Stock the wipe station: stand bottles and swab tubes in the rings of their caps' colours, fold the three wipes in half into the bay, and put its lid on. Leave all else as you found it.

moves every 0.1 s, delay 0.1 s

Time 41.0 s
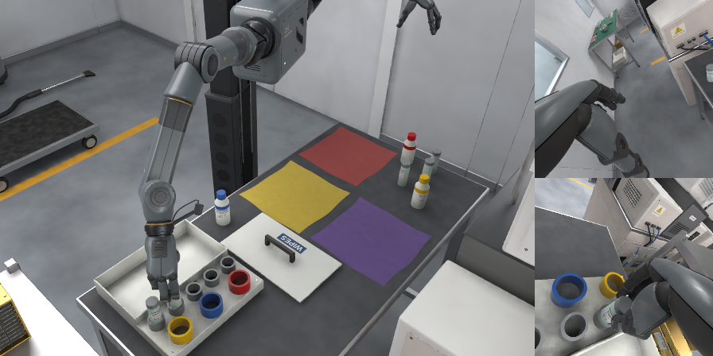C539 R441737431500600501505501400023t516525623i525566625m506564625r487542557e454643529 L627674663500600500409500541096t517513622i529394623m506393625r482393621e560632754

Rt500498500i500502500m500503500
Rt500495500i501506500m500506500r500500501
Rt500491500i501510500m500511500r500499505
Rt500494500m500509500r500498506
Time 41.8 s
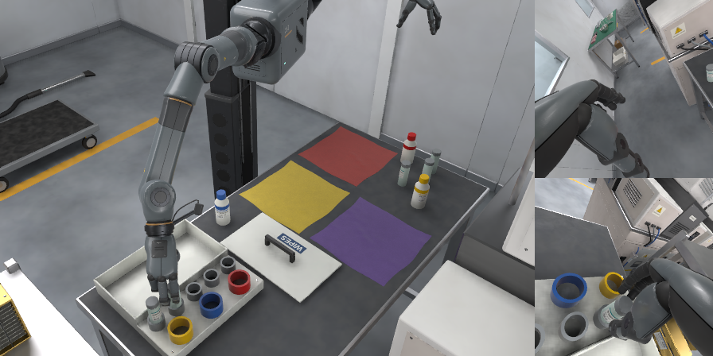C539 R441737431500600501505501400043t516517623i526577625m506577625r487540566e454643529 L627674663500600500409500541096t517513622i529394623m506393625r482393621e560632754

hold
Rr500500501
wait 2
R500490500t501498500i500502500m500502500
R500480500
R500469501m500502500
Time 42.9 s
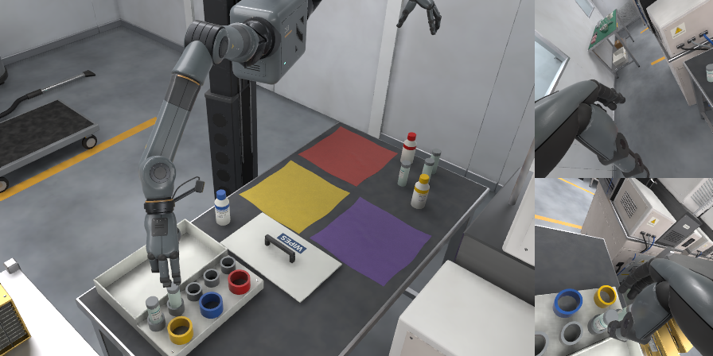C539 R445719432501600500507500400047t517515623i526579625m506579625r487540567e461631531 L627674663500600500409500541096t517513622i529394623m506393625r482393621e560632754

R543494517500493501500
R546501518500493500500
R546501518500493500500
R546501519500492500500
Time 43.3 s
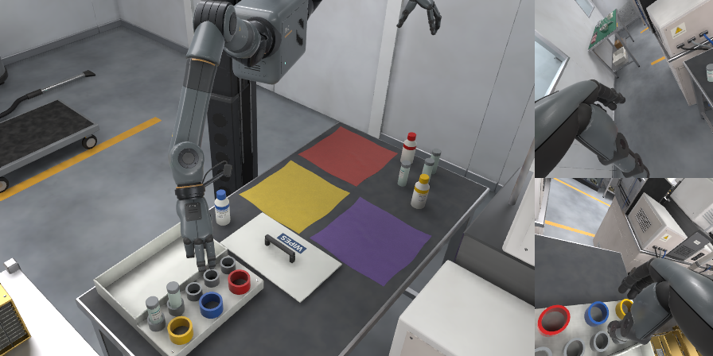C539 R466717440500600500518500402047t517515623i526579625m506579625r487540567e467618537 L627674663500600500409500541096t517513622i529394623m506393625r482393621e560632754

R547501519500492500500
R546501519500493500500
R545501519500493500500
R545501519500493499500
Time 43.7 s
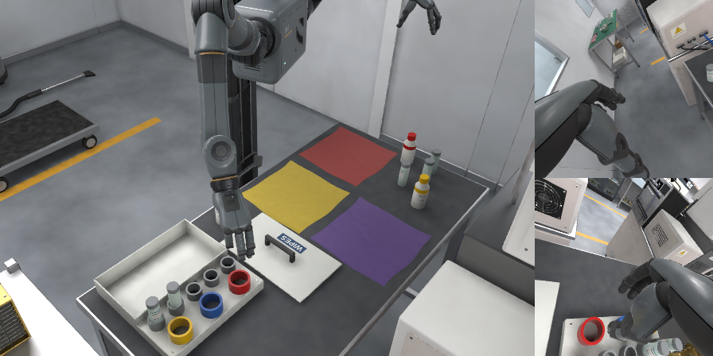C539 R483717448500600500527500404047t517515623i526579625m506579625r487540567e465615540 L627674664500600500409500541096t517513622i529394623m506393625r482393621e560632754

R545501521500493499500
R544501522500493500500
R543501523500493500500
R543501525500493500500
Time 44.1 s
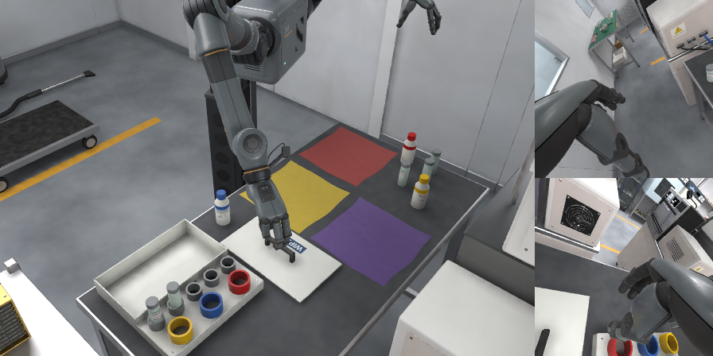C539 R505718458500600500538500408047t517515623i526579625m506579625r487540567e460615542 L627674663500600500409500541096t517513622i529394623m506393625r482393621e560632754

R543501527500493499500
R541501528500493499500
R540501529500493500500
R539501530500492500500
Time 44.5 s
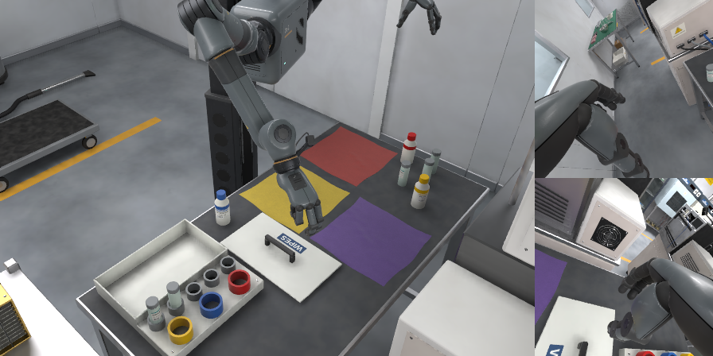C539 R523719470500600500548499412047t517515623i526579625m506579625r487540567e458617541 L627674663500600500409500541096t517513622i529394623m506393625r482393621e560632754

R538501531500492500500
R537501531500492500500
R537501533500492500500
R536501534500492500500
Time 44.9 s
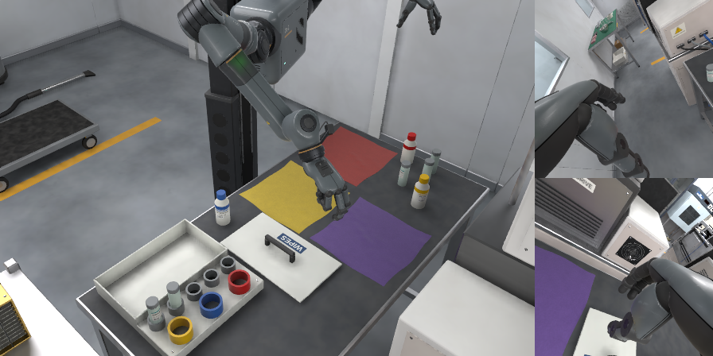C539 R540719483500600499558500419047t517515623i526579625m506579625r487540567e458621538 L627674664500600500409500541096t517513622i529394623m506393625r482393621e560632754

R535501535500492500500
R534501536500492500500
R533501537501492500500
R532501537501492500500
